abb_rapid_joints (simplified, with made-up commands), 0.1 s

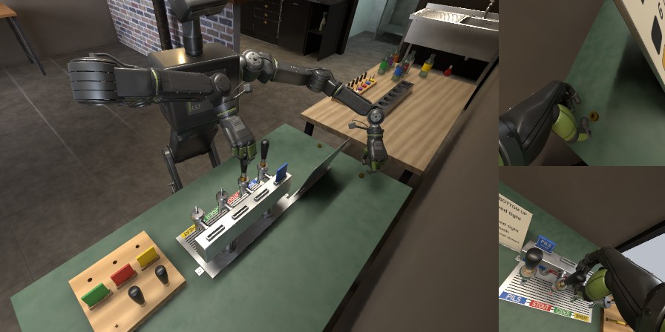R joints 122 22 -104 129 -105 76 -77, 376 -10 1073, 0 1 -100, 99 13 0, 24, tips 15 27 124, 24 67 126, 6 65 126, -10 40 66, -22 39 60. L joints 51 69 -62 56 117 -52 -60, 501 542 852, 1 -1 -100, -88 48 -1, 19, tips 17 -24 107, 17 -70 108, 6 -44 74, -10 -40 66, -21 -39 60. Torso joints 439. Base. Camera 878 -324 1590, -60 41 -69, 53 85 3
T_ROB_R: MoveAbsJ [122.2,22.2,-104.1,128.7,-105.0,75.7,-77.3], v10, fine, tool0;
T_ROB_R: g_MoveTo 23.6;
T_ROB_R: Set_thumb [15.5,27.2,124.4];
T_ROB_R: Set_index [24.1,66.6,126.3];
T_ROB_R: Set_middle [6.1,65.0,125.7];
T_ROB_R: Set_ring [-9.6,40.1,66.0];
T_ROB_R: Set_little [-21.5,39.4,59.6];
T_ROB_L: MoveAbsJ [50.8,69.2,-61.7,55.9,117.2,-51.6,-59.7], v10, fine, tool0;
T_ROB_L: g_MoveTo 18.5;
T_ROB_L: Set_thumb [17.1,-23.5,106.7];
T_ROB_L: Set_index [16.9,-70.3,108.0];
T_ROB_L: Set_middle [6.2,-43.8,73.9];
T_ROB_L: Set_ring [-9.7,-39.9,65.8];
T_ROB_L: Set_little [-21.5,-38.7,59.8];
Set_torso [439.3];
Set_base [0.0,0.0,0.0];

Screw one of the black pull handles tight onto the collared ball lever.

T_ROB_R: MoveAbsJ [123.1,13.4,-103.9,123.1,-97.1,87.4,-57.2], v400, fine, tool0;
T_ROB_R: g_MoveTo 8.4;
T_ROB_R: Set_thumb [15.3,29.6,124.3];
T_ROB_R: Set_index [23.1,60.6,124.3];
T_ROB_R: Set_middle [6.1,63.0,124.7];
T_ROB_R: Set_ring [-9.7,40.2,65.5];
T_ROB_R: Set_little [-21.3,39.4,59.6];
T_ROB_L: MoveAbsJ [50.7,69.0,-61.6,55.4,117.4,-51.7,-60.0], v20, fine, tool0;
T_ROB_L: g_MoveTo 18.6;
T_ROB_L: Set_thumb [17.1,-23.3,106.7];
T_ROB_L: Set_index [17.5,-69.5,108.2];
T_ROB_L: Set_middle [6.2,-43.8,74.0];
T_ROB_L: Set_ring [-9.7,-40.1,65.6];
T_ROB_L: Set_little [-21.3,-38.6,59.8];
Set_base [-0.1,-0.1,0.0];
